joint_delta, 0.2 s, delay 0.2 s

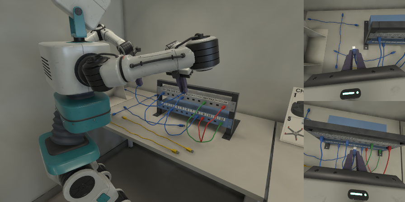R joints 108 48 -102 113 -102 68 -126, 538 -164 245, 48 12 -87, 25 -97 0, 13. L joints 118 26 -107 123 -97 88 -60, 441 125 240, 45 22 -87, 43 -90 0, 13. Torso joints 341. Base. Camera -152 -754 530, 58 73 -36, 78 -62 0

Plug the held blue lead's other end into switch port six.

R499500500500499500500487 L500500500500500500500487 B500500500
